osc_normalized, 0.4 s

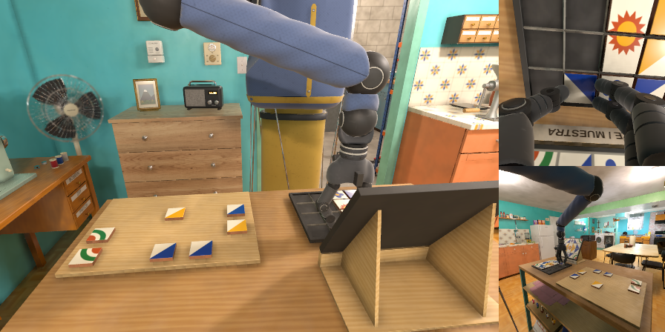R 620 141 896, 1 0 -100, -25 97 0, 36, tips 0 -30 177, 15 28 178, -15 28 178. Camera 1231 0 1296, -91 -15 -39, -16 99 -2

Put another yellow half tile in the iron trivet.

[-0.008, -0.309, 0.178, 0.000, 0.000, 0.000, 0.49, 0.000, -0.002, -0.001, 0.000, -0.001, 0.001, 0.000, 0.000, 0.000]
